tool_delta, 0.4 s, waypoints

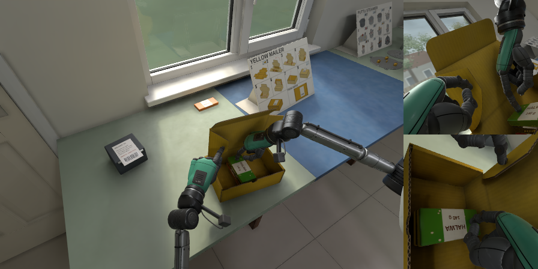R 184 608 486, 19 98 10, -92 14 37, 0, tips 33 78 94, 29 110 121, 5 41 64, -10 37 59, -22 38 55. L 32 569 429, 26 62 74, -22 78 -58, 0, tips 33 -78 95, 30 -109 122, 5 -40 64, -10 -38 59, -22 -37 54. Base. Camera 679, -1 70 71, 100 2 0

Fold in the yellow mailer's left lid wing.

R501500509504500499500i502500500m500500500r500500501l500499500 L493470532501486489500t500500500i500499500m500500500r500500500l500500501 B500500500
